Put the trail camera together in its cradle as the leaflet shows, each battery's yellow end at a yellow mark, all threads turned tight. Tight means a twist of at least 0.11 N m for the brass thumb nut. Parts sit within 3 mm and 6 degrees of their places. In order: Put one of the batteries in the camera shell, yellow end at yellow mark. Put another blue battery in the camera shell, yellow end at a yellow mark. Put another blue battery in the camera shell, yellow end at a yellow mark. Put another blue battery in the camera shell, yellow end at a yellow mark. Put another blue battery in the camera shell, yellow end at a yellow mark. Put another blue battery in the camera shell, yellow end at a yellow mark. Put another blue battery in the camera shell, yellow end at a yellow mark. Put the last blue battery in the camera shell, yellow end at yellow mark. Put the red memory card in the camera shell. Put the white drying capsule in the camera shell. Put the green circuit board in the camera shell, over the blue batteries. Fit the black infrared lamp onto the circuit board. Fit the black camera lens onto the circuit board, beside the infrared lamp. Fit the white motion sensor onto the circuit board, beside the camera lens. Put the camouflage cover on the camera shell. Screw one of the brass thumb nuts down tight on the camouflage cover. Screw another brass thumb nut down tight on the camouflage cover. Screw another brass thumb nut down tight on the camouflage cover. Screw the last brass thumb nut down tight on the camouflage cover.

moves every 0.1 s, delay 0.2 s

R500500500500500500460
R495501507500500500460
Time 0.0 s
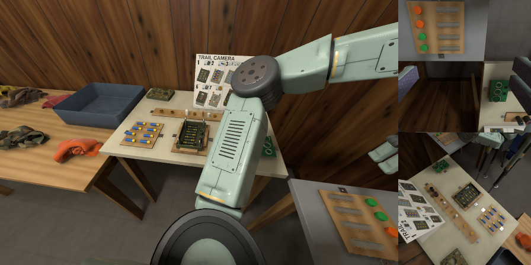C546 R606557285500600500401500513120e534535322

R487504518500500500460
R476506531500500500460
R466508541500500500460e455507516
R457510546500500500460e442505514
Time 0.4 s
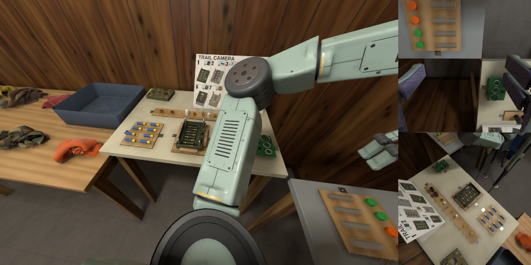C546 R602558290500600500401500513102e530536324

R453510544500500500460e437502509
R450511541500500501460e437503504
R447511538500500501460e435502498
R445511533500500501463e436505493
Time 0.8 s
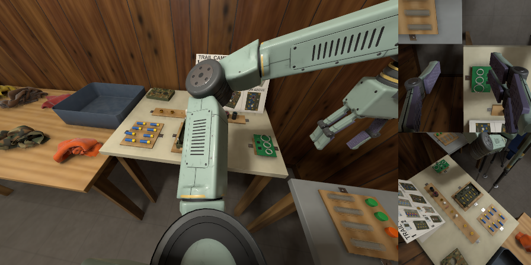C546 R584563308501600500401501513065e508539330

R443511529e435504487
R440511524e435505482
R439511519e435501473
R436512515e435502466
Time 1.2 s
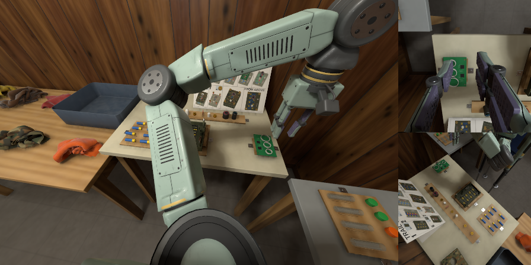C546 R560567322501600500401501513029e479541327

R436512510e439504461
R435513504e441502453
R437513498e446505450
R436513492e450507444
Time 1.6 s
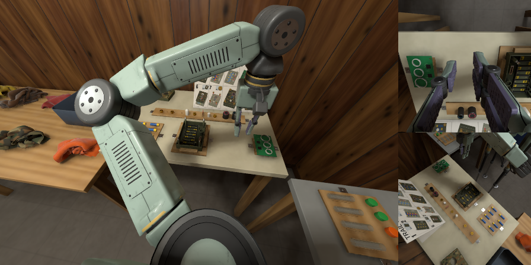C546 R532573327501600500401500513024e452543313

R437513487e455506437
R444512484e463506438
R457510483e475502445
R470507487e484499457
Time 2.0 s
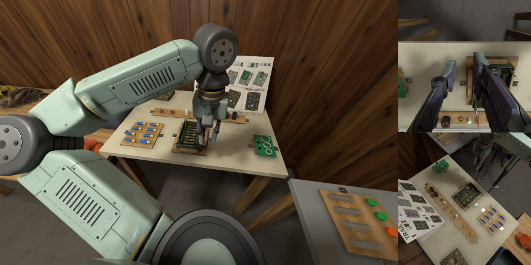C546 R505579322500600500401500513024e430546288

R482504491e492500476
R492502496e497501491
R498501499
hold
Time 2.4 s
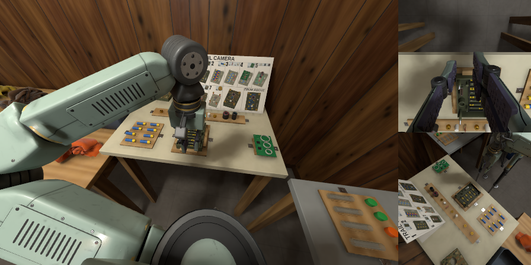C546 R494581317500600500401500514024e422547270

hold
hold
B502504500
B506510501
B511517501
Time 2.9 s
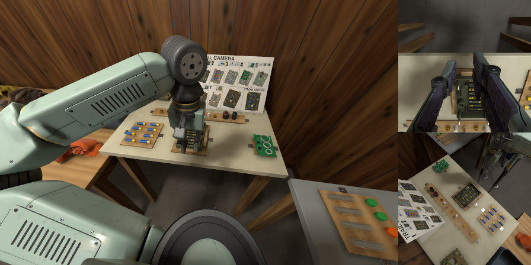C546 R494581317500600500401500513024e422547269

B515523501
B518529502
B521534502
B523537502
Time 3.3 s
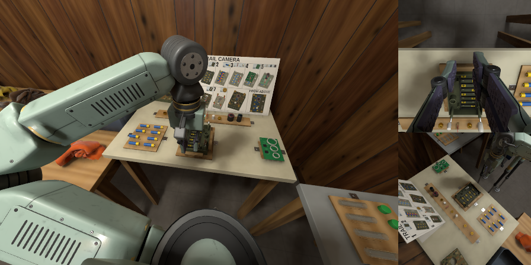C545 R494581317499600500401499513024e423547268

B526540502
B526542503
B526542503
B525541502
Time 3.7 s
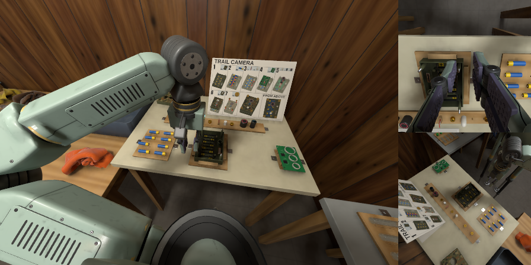C546 R494581317500600500401500513024e424547268

B524538502
R500500500 B522535502
B520531502
B517527502
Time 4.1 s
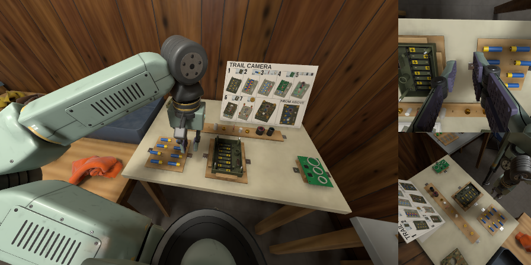C546 R494581317500600500401500513024e424547268

B513521501
B509514501
B505508500
hold
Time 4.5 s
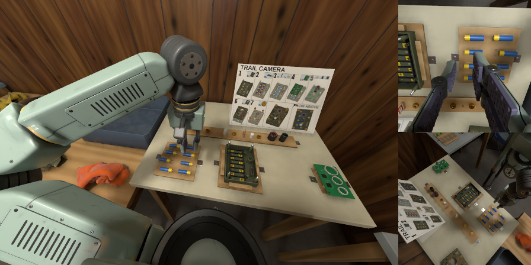C546 R494581317500600500401500513024e423547268

hold
hold
hold
hold
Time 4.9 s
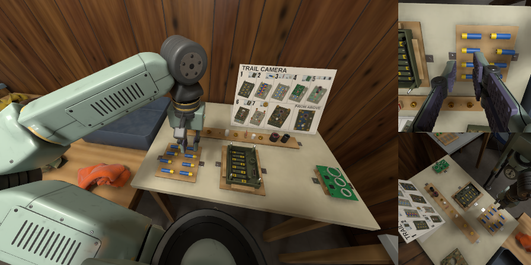C546 R494581317500600500401500513024e422547269

R497503501500486500500
R494505502500470500500
R491507503500457500500e503479474
R489509504500448500500e501487478
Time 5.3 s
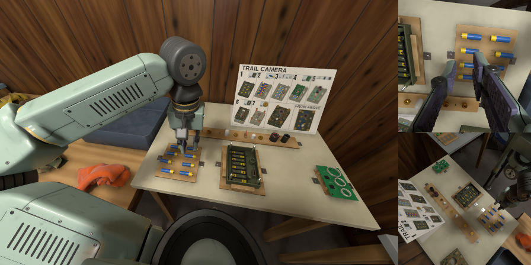C546 R493582317500600500400500500024e422546268

R488510504500443500500e499496485
R488511504501442500500e498501488
R488510504501443500500e497503490
R488510503500443500500e498501490
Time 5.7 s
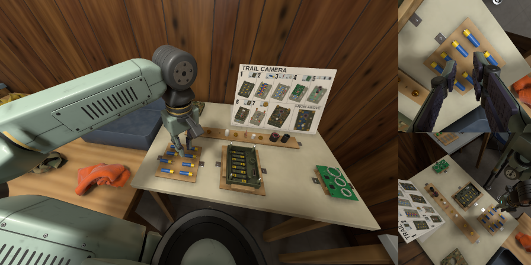C546 R488586319500600500428499431024e423541260

R488510504500442500500e499499490
R489511504500442500500e498503493
R489510504501442500500e499502492
R488510504501441500500e499502492
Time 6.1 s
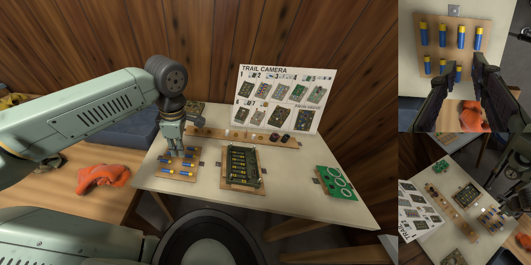C546 R483590320500600500503500400024e422542256

R488510504500443500500e497506495
R488510504500444500500e499502495
R488511504500443500500e498504495
R488510504500442500500e497508497
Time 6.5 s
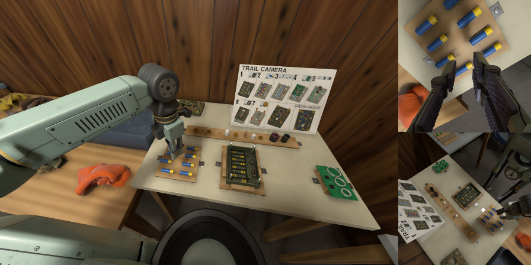C546 R478595322500600500577500437024e421543253

R489510504500443500500e498504496
R488510504500443501500e499501495
R488510504500441501500e499500494
R489510504500443500500e497507496
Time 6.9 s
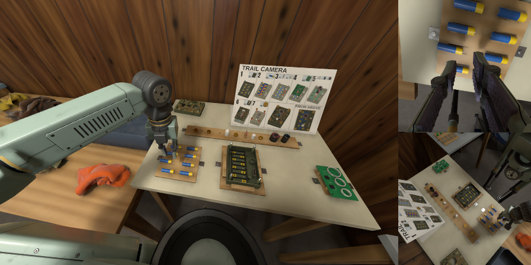C546 R473599324500600500599500517024e421545251

R489511504500443500500e499502495
R489511503500445500500e497507497
R493510502500456501500e497506499
R497510501500471500500
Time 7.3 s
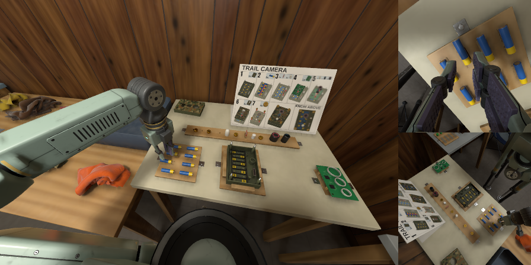C546 R468604325500600500554500584024e420546249

R499508501500486500500
R499506500
R500504500
hold
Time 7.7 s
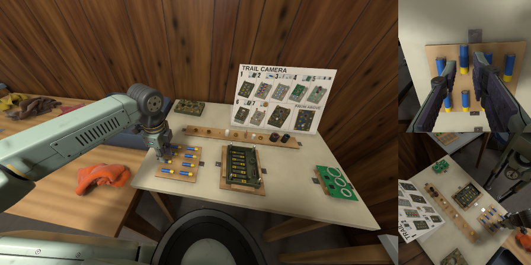C546 R467608326500600500519500598024e419548249

hold
hold
R501505500
R501510499
R501513499
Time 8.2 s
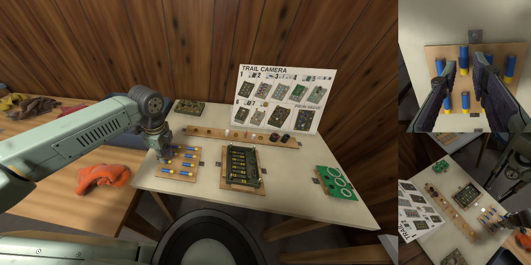C546 R467609326500600500520500598024e419548249

R500512500501500500500
R500510500
R500505500500500500485
R500502500
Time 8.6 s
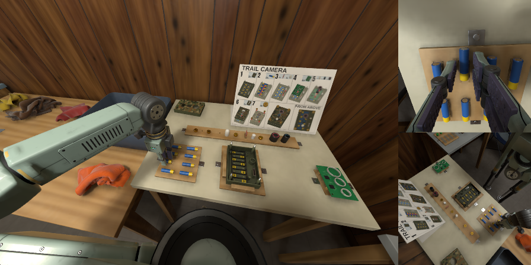C546 R467614326500600500520500598024e419550249

hold
hold
hold
hold
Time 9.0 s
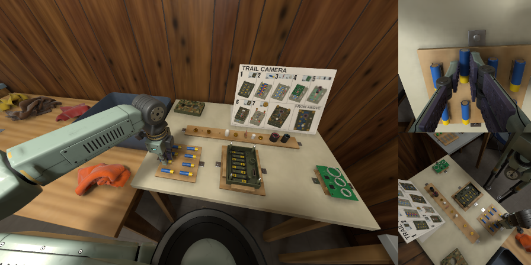C546 R467615326500600500520500598014e419550249

R500498500500500500494
R500490500501504500500
R502480501501510500500
R512468502503527501500
R525462503505544501500
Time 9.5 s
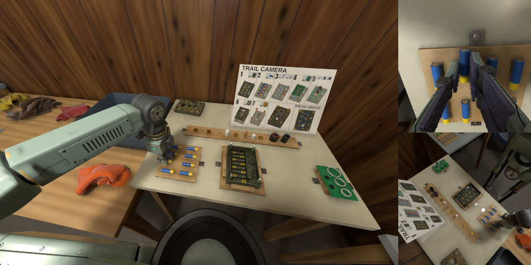C546 R467613325500600501522499598013e419550249

R540466504506554502500e500506527
R550475505506557503500
R556486506506558504500
R559492506507559505500
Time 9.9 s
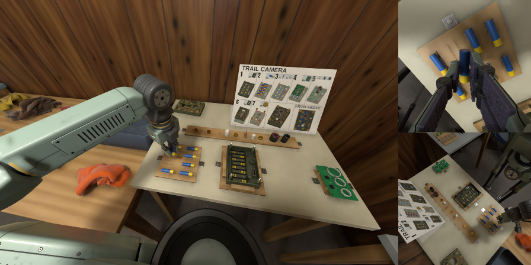C545 R477599327500600507570495571013e419550254

R559495506507557506500
R559495506508557508500
R558495506508556509500
R559496506508556510500
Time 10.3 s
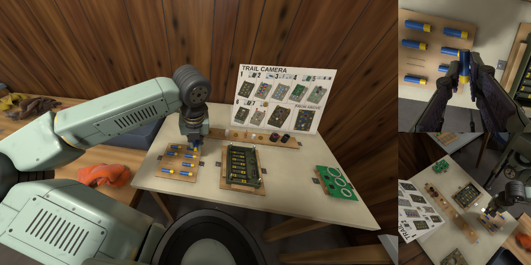C546 R501594330502599516600499494013e423551276

R558500506508555511500
R557507506509555513500
R550520506509555514500
R540532505509552514500
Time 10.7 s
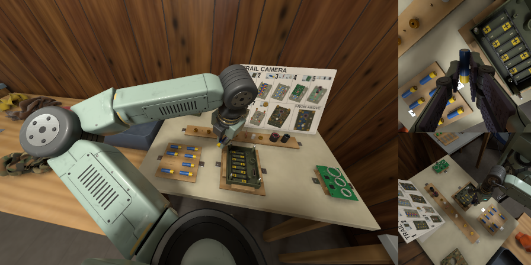C546 R526593333503597525563518424013e436549300

R523535502506538510500e517519522
R509531500504522506500e506517511
R501520500502509502500
R499511500
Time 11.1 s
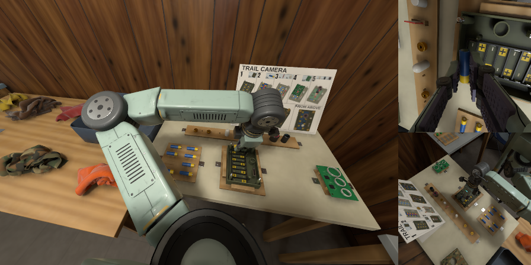C546 R542604334504594533494533406013e450552315

hold
hold
R500500501
hold
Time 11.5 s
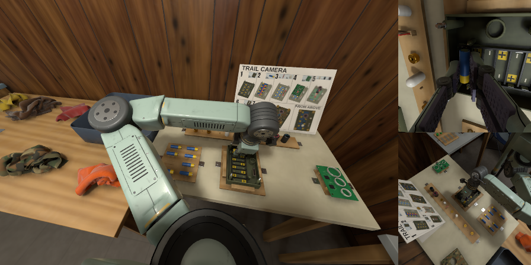C546 R543610334505594534485535407013e449555316

hold
hold
R500501500
R500502501
R500504501500501500500
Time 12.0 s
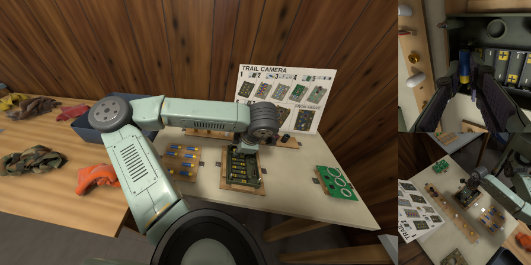C546 R543610335505594534486534407013e449555316

R500505500
R500505500
R500503500500500500510
R500501500500500500504
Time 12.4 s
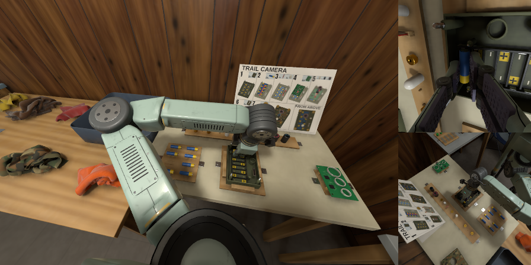C546 R543612335506594534485534407013e449556316

R500498500
R500489500
R499477500
R493461501497500501500
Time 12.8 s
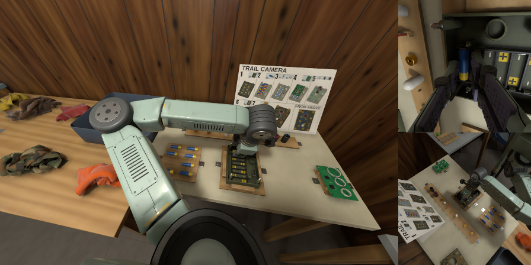C546 R543612335505594534485534407017e449556316

R482453502493500502507
R463466506491499502500
R445488509489499502500
R436507510488500502500e459517461
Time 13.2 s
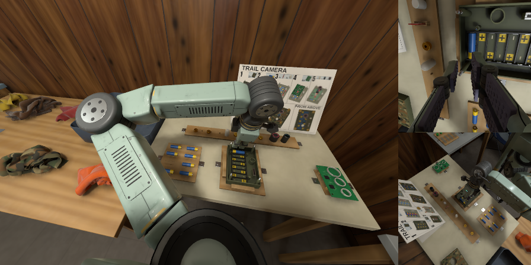C546 R538595336504596528484529405022e447551313

R434517510488500502500e462516458
R435521509489500502500e469510458
R440522509489500503500e477501463
R453521507491499502500e486501474
